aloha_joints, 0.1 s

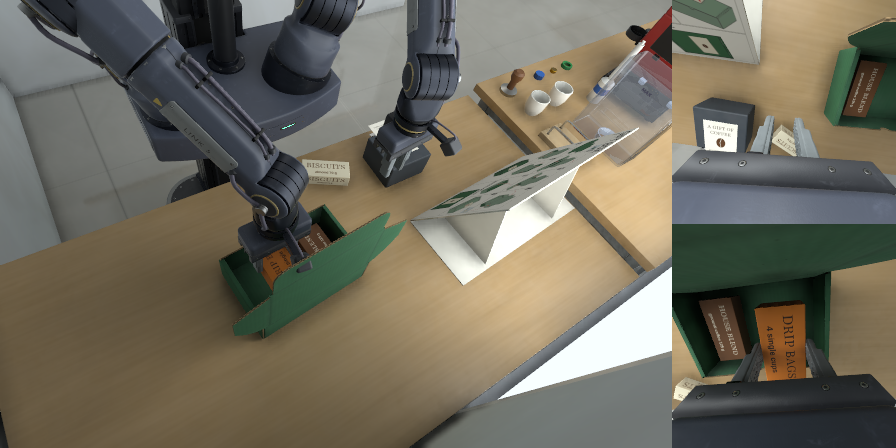R joints -6 40 8 98 -33 52 32, 480 -128 131, 0 0 -100, 6 -100 0, 54. L joints -21 27 -12 108 -18 51 28, 429 159 182, 0 0 -100, 10 -99 0, 26. Torso joints 509. Base. Camera 766 -285 817, -37 37 -85, 51 85 15
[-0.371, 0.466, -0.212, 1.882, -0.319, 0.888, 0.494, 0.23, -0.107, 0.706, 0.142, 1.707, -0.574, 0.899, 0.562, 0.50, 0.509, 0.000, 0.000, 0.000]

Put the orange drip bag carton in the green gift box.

[-0.371, 0.465, -0.212, 1.882, -0.319, 0.890, 0.494, 0.23, -0.169, 0.752, 0.158, 1.671, -0.576, 0.911, 0.611, 0.44, 0.508, 0.000, 0.000, 0.000]
